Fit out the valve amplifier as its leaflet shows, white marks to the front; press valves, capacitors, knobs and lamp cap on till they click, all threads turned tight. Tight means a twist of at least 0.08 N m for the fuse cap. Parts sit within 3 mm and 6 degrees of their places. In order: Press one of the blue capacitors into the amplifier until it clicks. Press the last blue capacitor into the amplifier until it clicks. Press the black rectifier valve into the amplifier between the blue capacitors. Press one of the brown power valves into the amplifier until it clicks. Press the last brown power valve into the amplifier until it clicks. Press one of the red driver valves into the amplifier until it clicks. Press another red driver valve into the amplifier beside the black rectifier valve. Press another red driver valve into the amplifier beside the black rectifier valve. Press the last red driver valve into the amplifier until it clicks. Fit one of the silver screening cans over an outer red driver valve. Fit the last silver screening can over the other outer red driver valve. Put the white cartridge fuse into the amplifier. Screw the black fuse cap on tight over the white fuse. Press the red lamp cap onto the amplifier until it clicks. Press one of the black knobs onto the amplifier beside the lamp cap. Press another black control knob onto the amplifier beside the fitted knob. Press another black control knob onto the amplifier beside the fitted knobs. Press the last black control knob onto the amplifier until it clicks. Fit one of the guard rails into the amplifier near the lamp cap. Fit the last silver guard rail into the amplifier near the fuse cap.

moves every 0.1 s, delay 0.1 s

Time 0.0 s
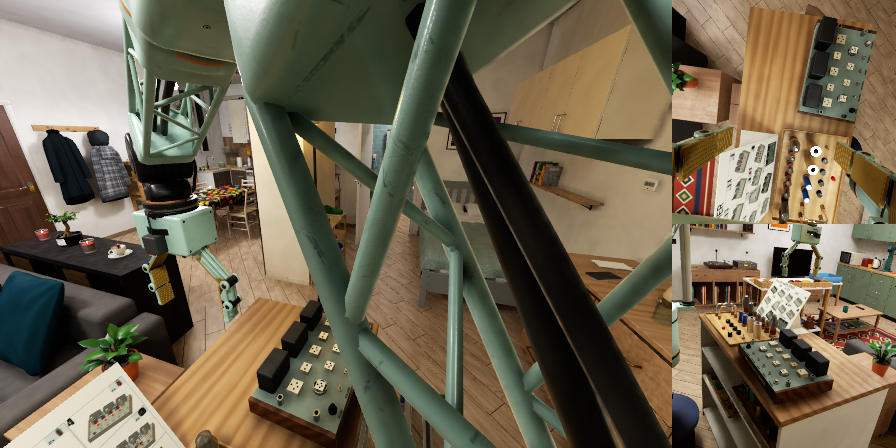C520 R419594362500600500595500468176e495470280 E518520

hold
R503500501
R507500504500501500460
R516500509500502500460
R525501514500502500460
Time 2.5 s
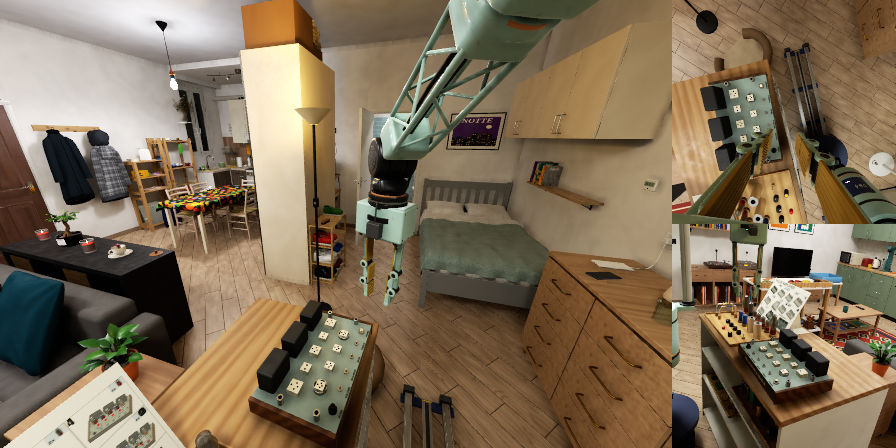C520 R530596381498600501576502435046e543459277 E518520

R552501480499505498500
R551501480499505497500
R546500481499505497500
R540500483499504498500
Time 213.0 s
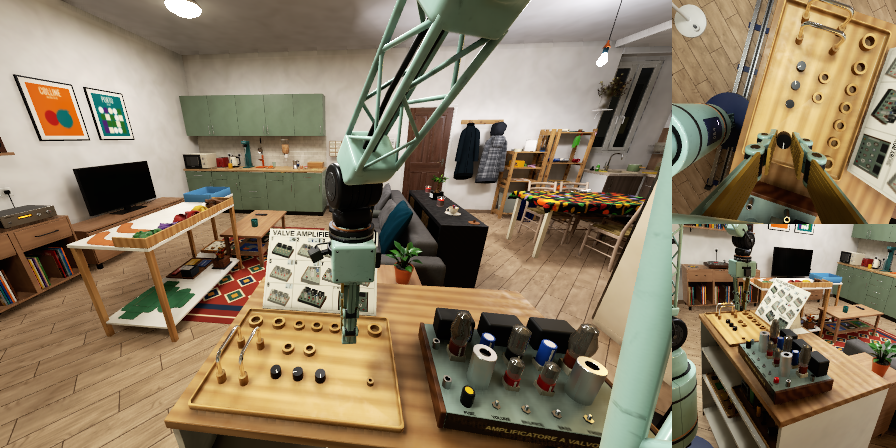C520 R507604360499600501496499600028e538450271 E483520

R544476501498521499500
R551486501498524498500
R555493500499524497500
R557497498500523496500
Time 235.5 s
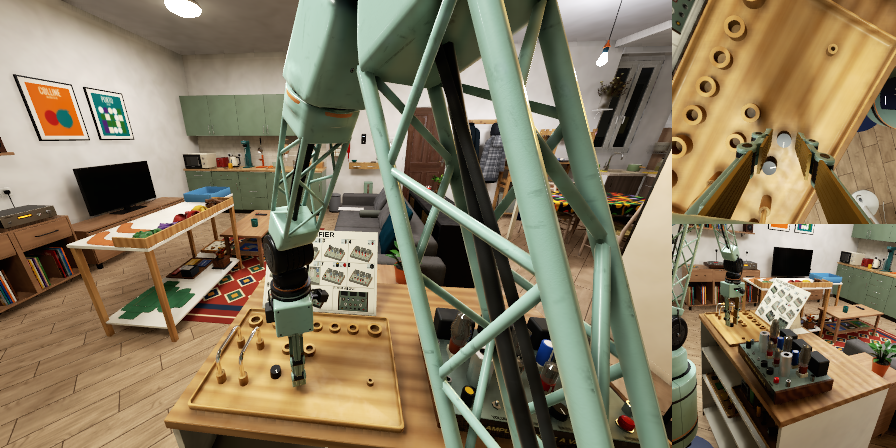C520 R474643364500600500524500403046e510462307 E483520

hold
hold
R500500500500500500460
R500500500500500500460
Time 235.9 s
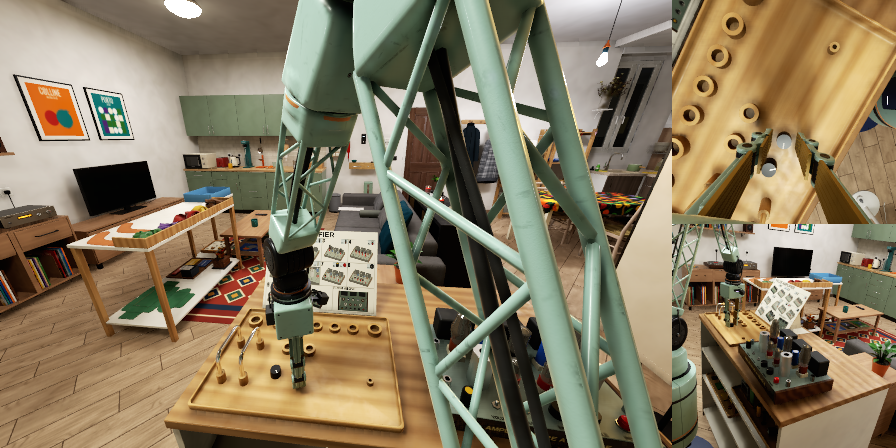C520 R474644364500600500524500403046e509462307 E483520

R500500500500500500460
R500500499500500500460
R500500500500500500471
hold
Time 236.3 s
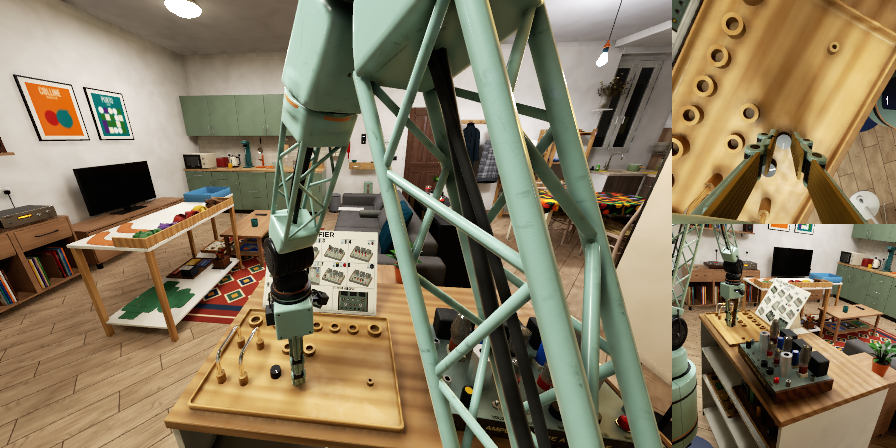C520 R474644364500600500524500403028e509462307 E483520

hold
hold
R500495500
R500488499
R502478498
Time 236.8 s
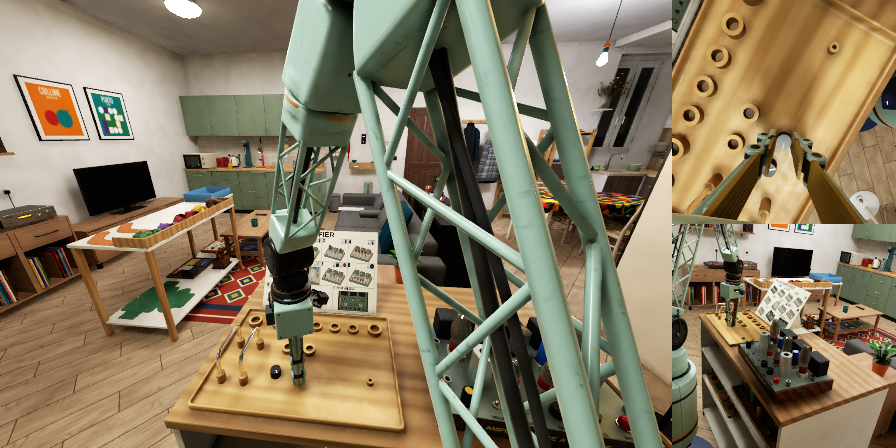C520 R474643364500600500524500403028e510462306 E483520

R506470497
R516462492500497500500
R527462486499493500500
R537471479499489500500
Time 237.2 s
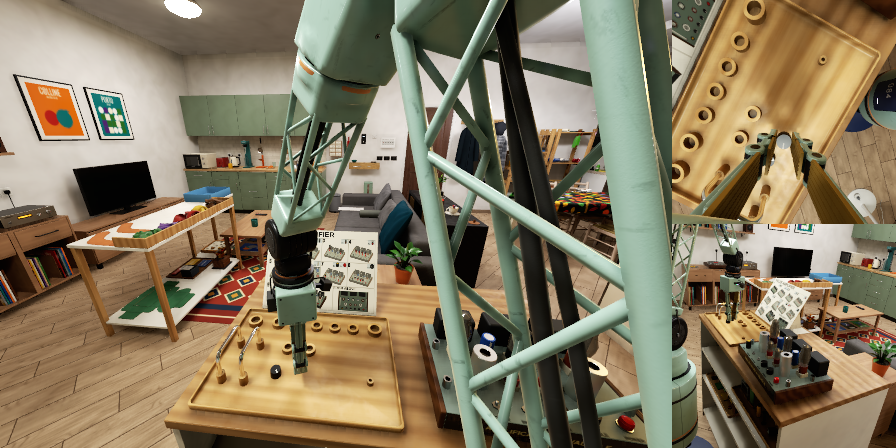C520 R477631362500600501525501403028e518457295 E483520

R544481477499486499500
R549490475499485498500
R551495475499486497500
R552498476499486497500
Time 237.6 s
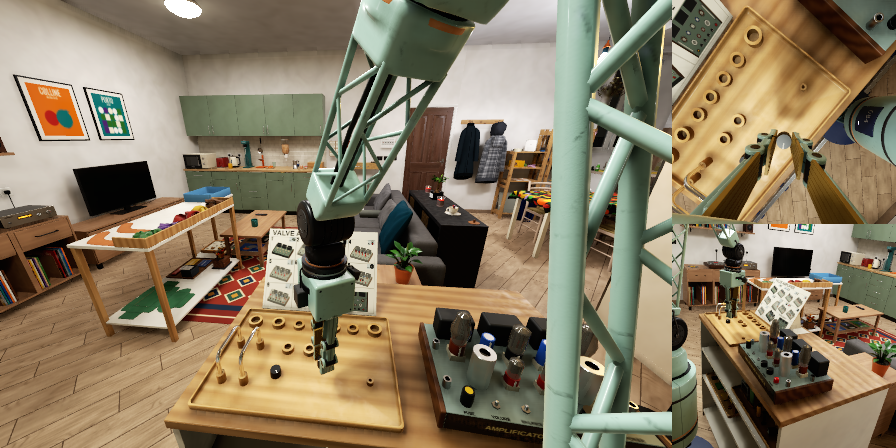C520 R497621351497600501545502411028e534451275 E483520

R553497477499486497500
R553497479499486497500
R553497481499486496500
R550498484499487496500
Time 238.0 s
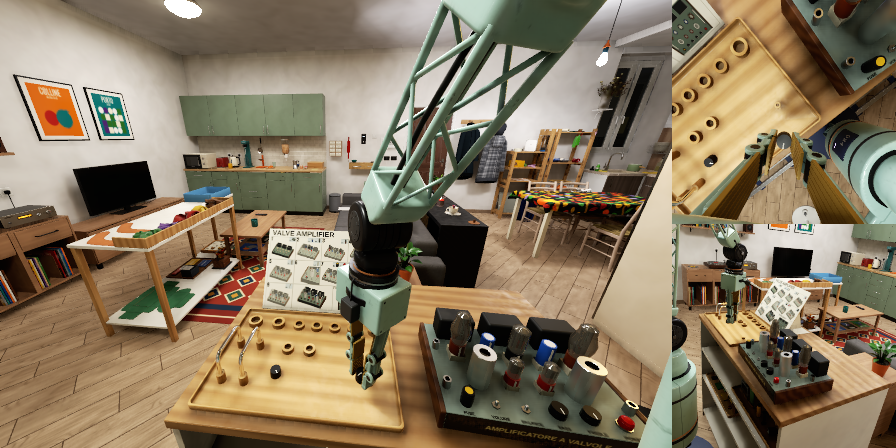C520 R516620343496600501561503421028e541449264 E483520

R548498486499487495500
R546498489499488495500
R544498490499489495500
R543498491500489496500
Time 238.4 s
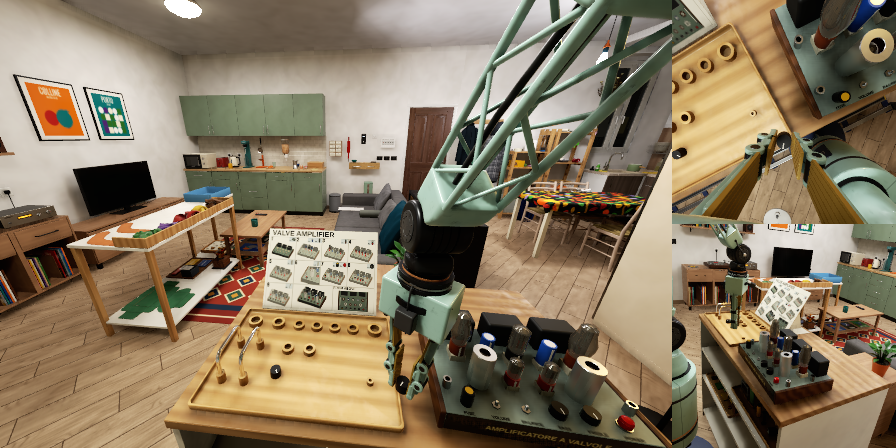C520 R536619337496600501575503434028e544449255 E483520

R543498493500489496500
R544498494499489496500
R544499496499489495500
R544498497499489495500
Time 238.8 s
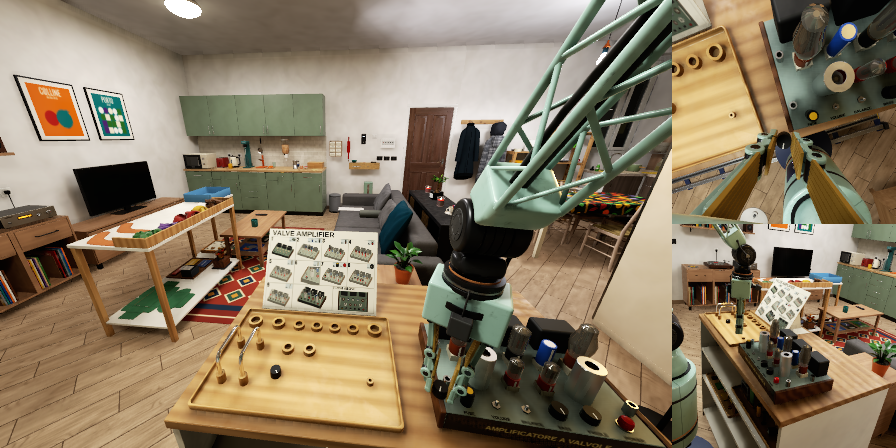C520 R556617334496600501586504449028e544449251 E483520

R544498498499489495500
R545498498499489496500
R546498499499489496500
R548499500499488496500
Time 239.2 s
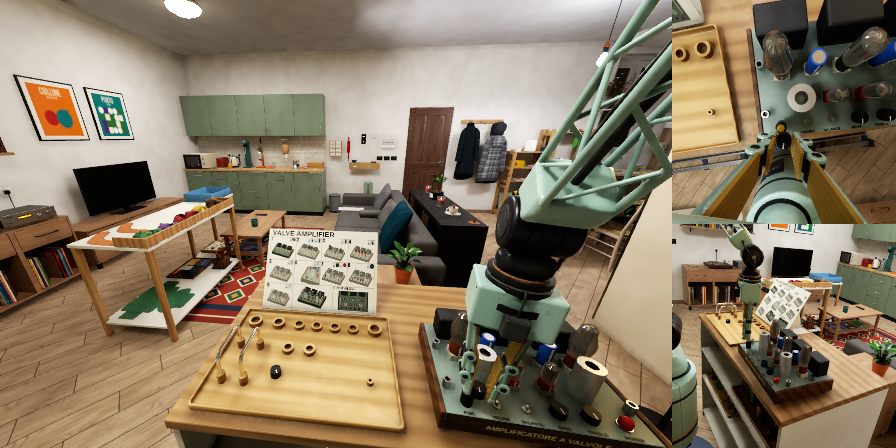C520 R575616333496600501593504463028e545449255 E483520

R550501501498487496500
R547507501498488496500
R536517501499491496500
R522524500499495496500
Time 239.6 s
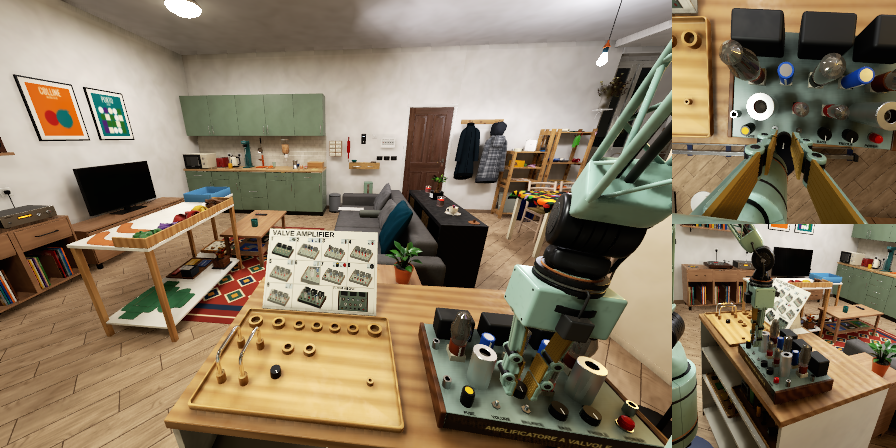C520 R595618333496600501598504480028e553449265 E483520

R510520500
R503512500
R500506500
hold
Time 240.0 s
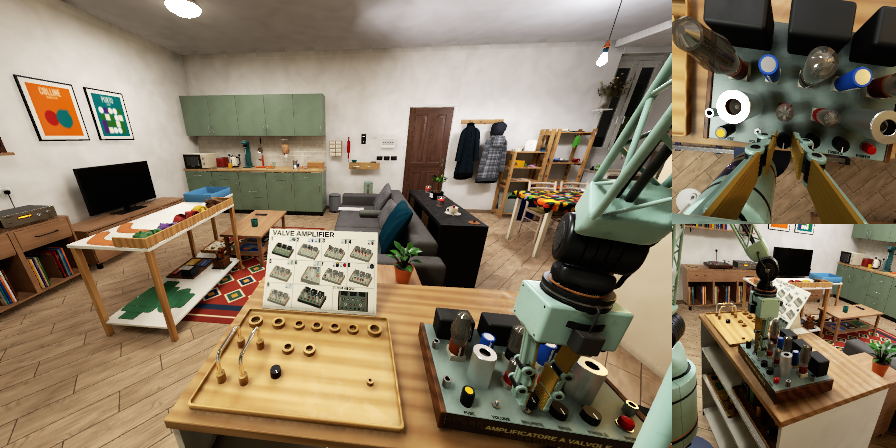C520 R599625333499600499599500483028e556450270 E483520

hold
R501502500
R501504500500499500500
R501505500
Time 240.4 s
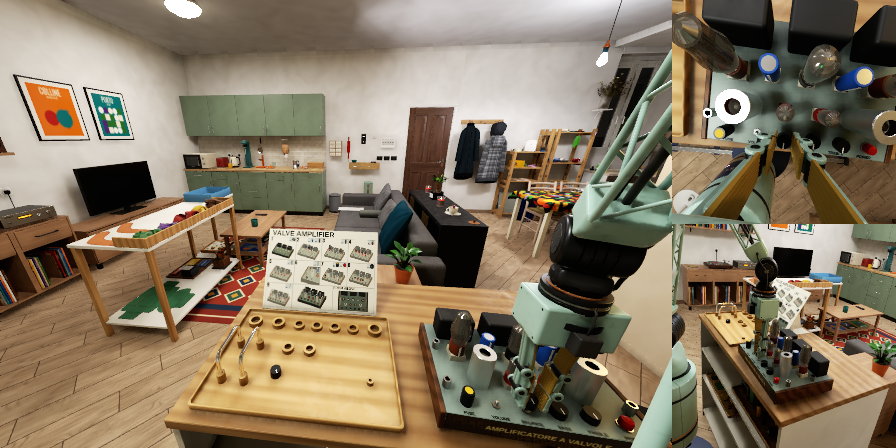C520 R599626333500600500599500483028e557450271 E483520

R500505500
R500505500
R500505500
hold
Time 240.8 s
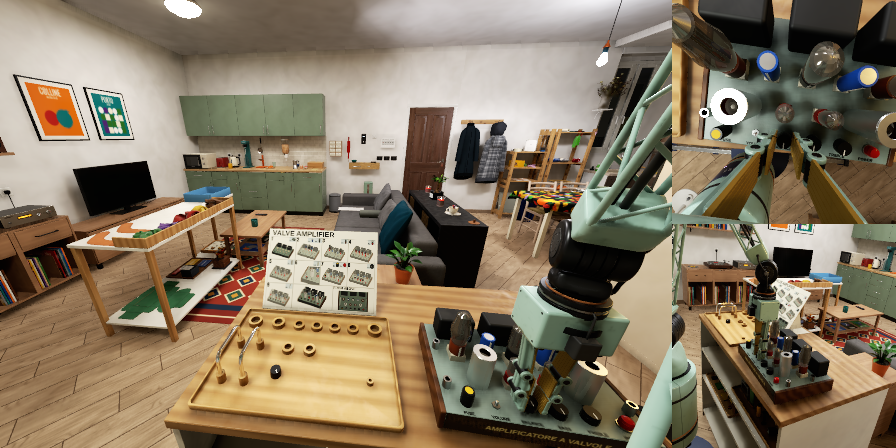C520 R599628333500600500599500484028e558451273 E483520

hold
hold
R500503500
R500506500
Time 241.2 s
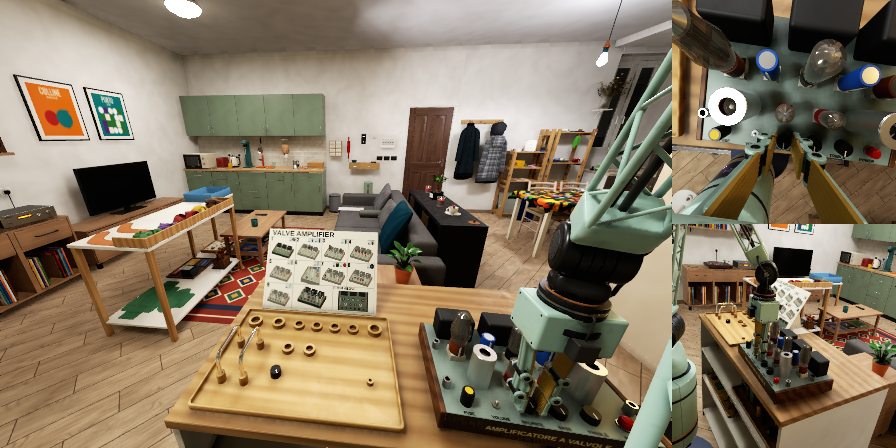C520 R599628333500600500599500484028e559451273 E483520

R500507500
R500506500
R500507500
R500508500
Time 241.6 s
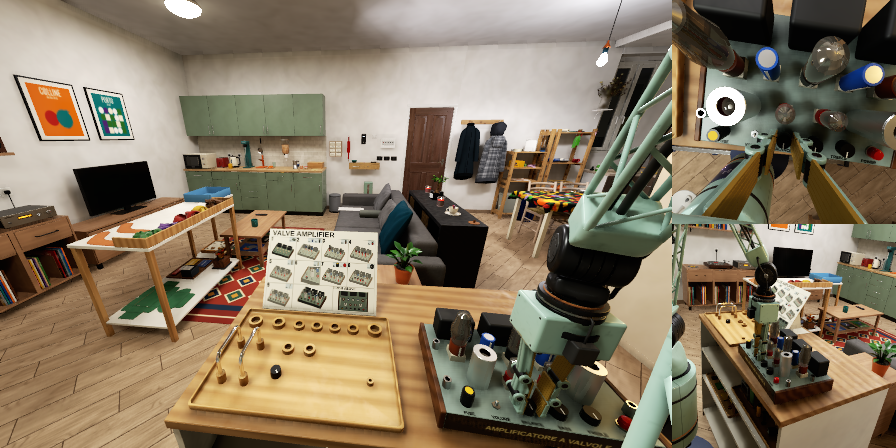C520 R599629333500600500599500484028e559451274 E483520

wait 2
R500505500
R500502500500500500515
R500501500
hold
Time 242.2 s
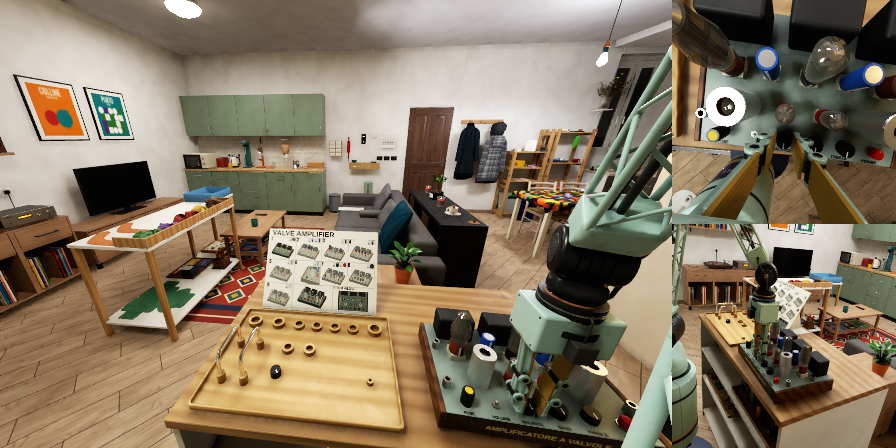C520 R599629333500600500599500484036e559451274 E483520

hold
hold
hold
R500495500
R500489500
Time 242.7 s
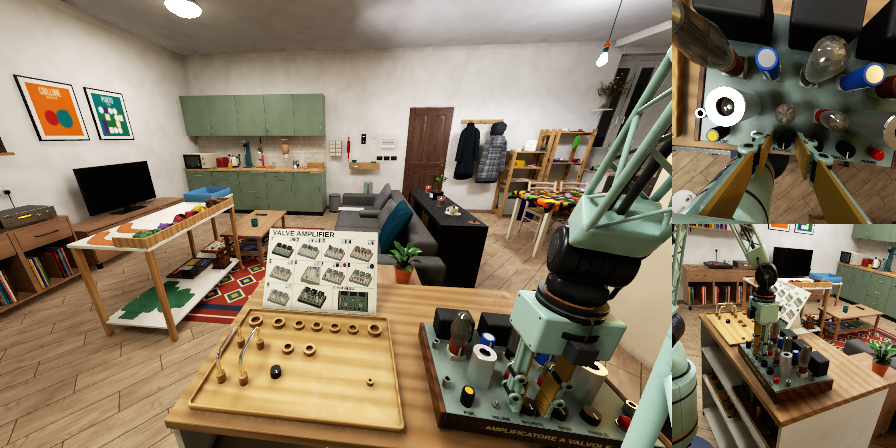C520 R599629333500600500599500484043e559451273 E483520

R499478499
R496471500
R481470500500497500500
R465477500500495500503
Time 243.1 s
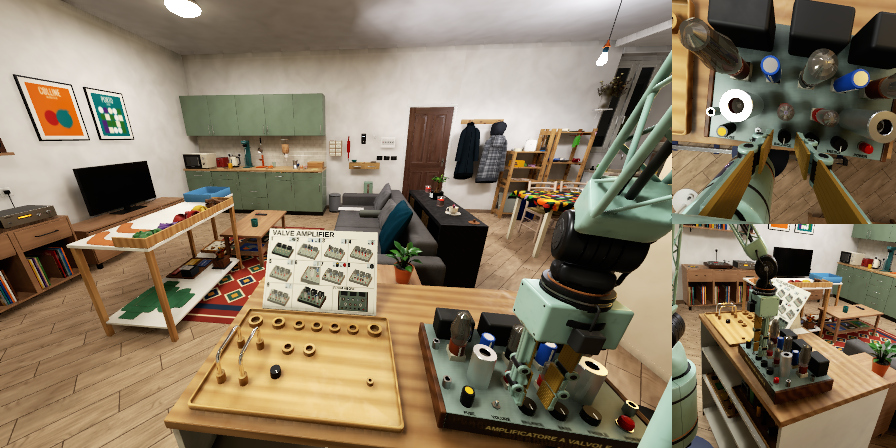C520 R597619333500600500599500484043e551449263 E483520

R454490499500493500500
R451501499500493501500
R451507500500493503500
R453507499500493504500
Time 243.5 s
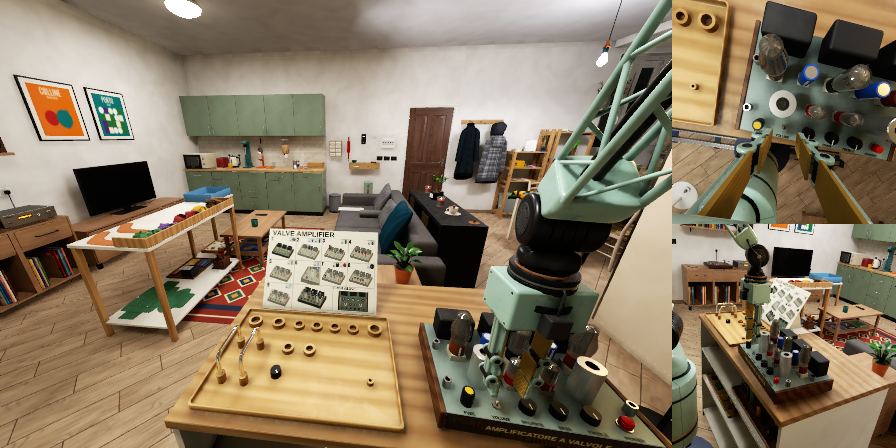C520 R581615333503600500600497492046e545449255 E483520

R455507501500493504500
R456506501500493504500
R457506502500493504500
R457506502500494504500
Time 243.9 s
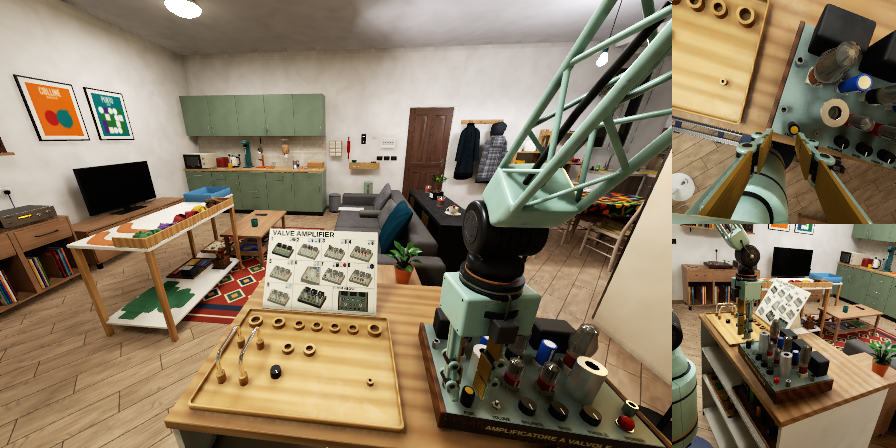C520 R562618333504600500600496502046e544449253 E483520

R456507504500494504500
R456506504500494505500
R456506505500493505500
R456507506500493505500
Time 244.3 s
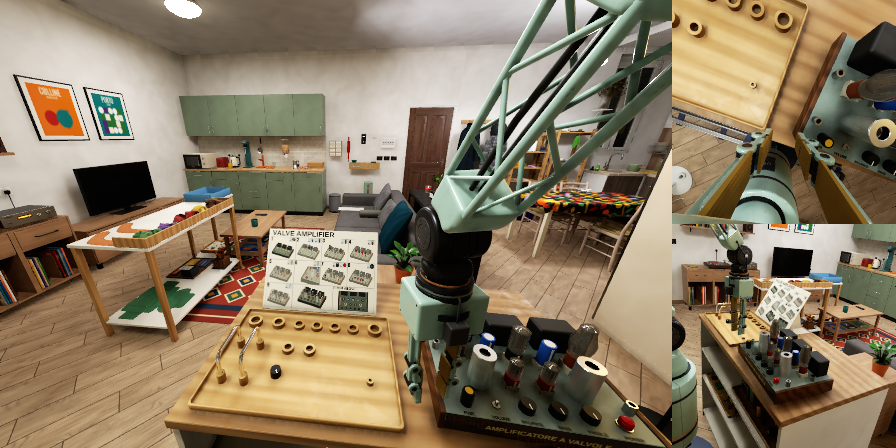C520 R544620335504600500599496511046e544449256 E483520

R455507508500493504500
R453507509500493504500
R451507510499493504500
R449508513499492505500
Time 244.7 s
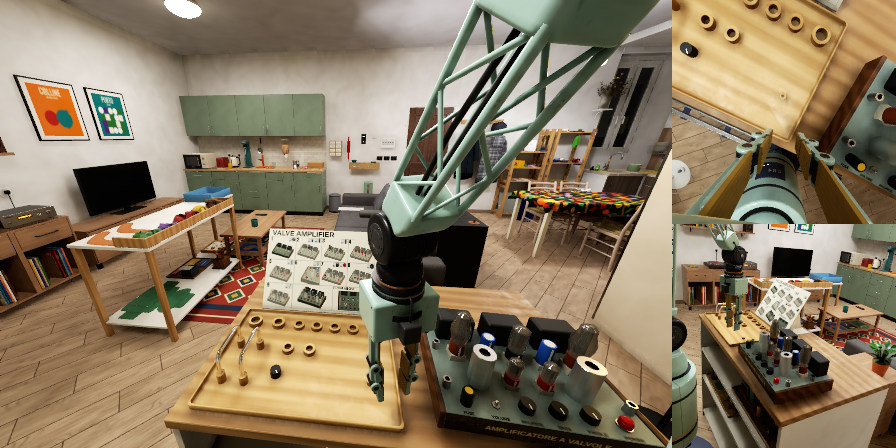C520 R523623339504600501597496523046e540449267 E483520

R447508515499492505500
R446508516500492504500
R447508518500492504500
R448509519500491504500
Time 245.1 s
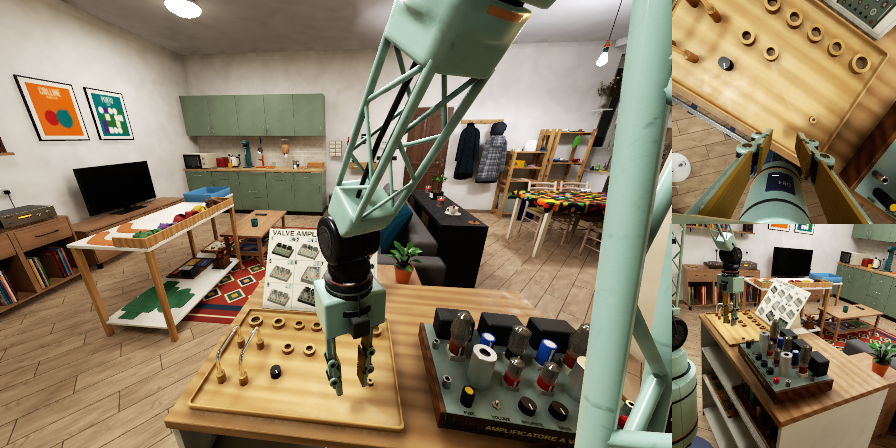C520 R501626346503600500594497534046e530452280 E483520

R448509521499491504500
R448508522500492504500
R449508523500492503500
R450508523500492503500
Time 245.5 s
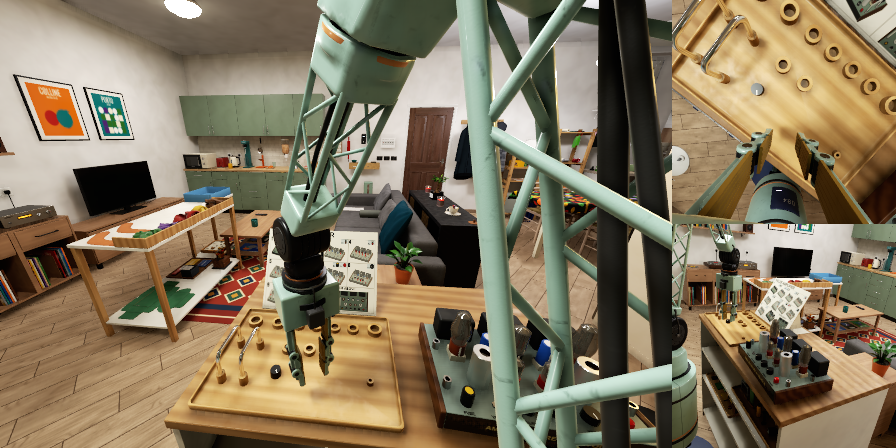C520 R479630355502600500589498545046e517456293 E483520

R452509523500493503500
R460508519500494503500
R470509513501495503500
R484510507501497503500
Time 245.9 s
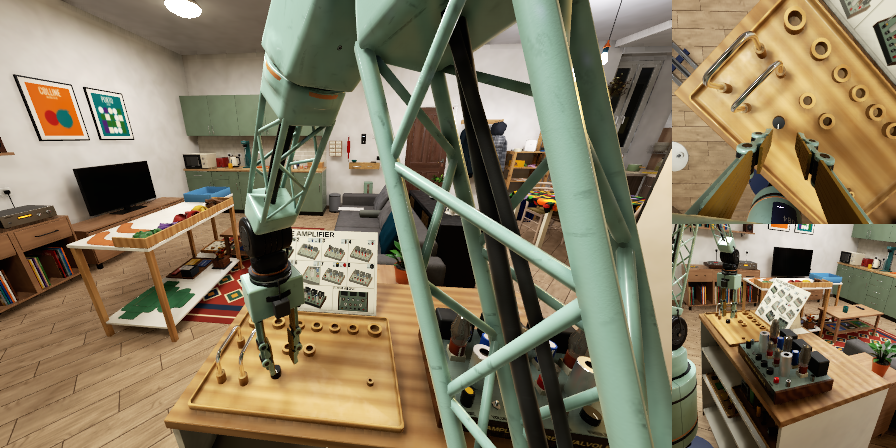C520 R461633364502600499584499554046e506461302 E483520

R494510503
hold
hold
hold
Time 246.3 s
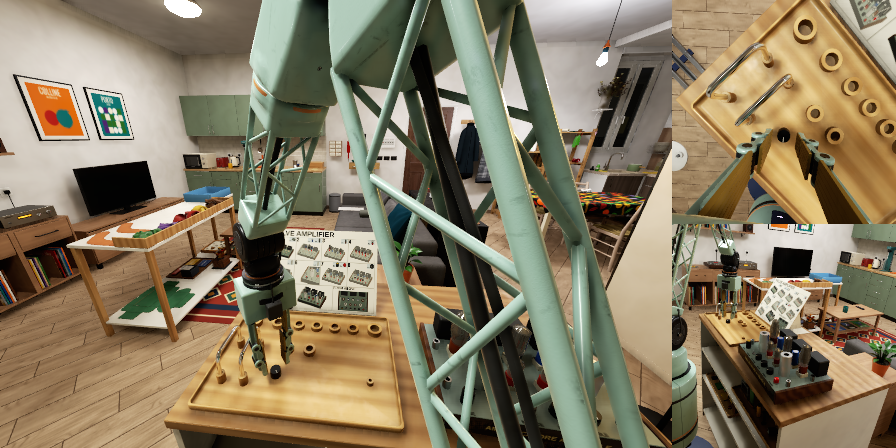C520 R459636365501600499583500555046e505462304 E483520

R500504500
R500508500
R499513500
R499516500
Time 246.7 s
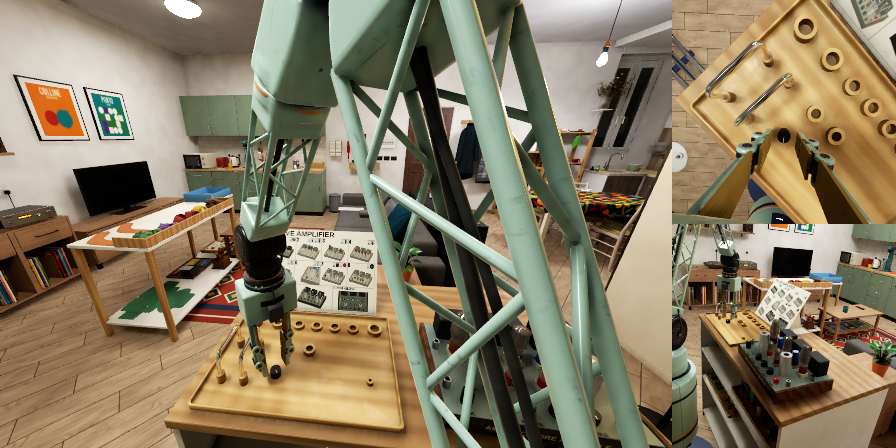C520 R459638365500600500583500555046e504463305 E483520

R500515500
R500511500
hold
hold
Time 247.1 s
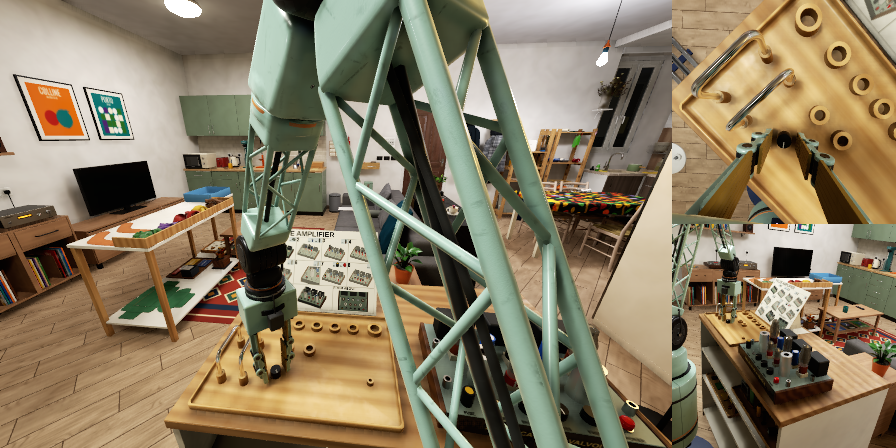C520 R458643365500600500583500555046e502465309 E483520

hold
R500500500500500500460
R500501500500500500460
R500500500500500500460
